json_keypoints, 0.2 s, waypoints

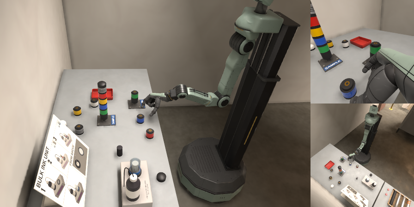R 623 45 76, 55 30 -78, 48 -88 0, 51, tips 19 8 149, 19 104 150, 8 53 90, -13 49 79. Base. Camera 833 1276 1106, -16 -77 -61, -99 14 8
{"arm": {"points": [556.6, 9.3, 169.6, 605.9, 76.4, 76.3, 639.8, 14.4, 76.4], "thumb": [19.1, 8.4, 148.7], "index": [19.2, 103.5, 150.0], "middle": [8.2, 52.8, 89.5], "ring": [-13.3, 48.5, 79.2]}, "base": [0.0, 0.0, 0.000]}

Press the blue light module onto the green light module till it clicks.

{"arm": {"points": [556.7, 9.1, 169.4, 605.8, 76.3, 75.9, 640.0, 14.0, 76.1], "thumb": [19.2, 8.4, 148.7], "index": [19.2, 103.7, 150.0], "middle": [8.2, 52.9, 89.6], "ring": [-13.3, 48.5, 79.3]}}
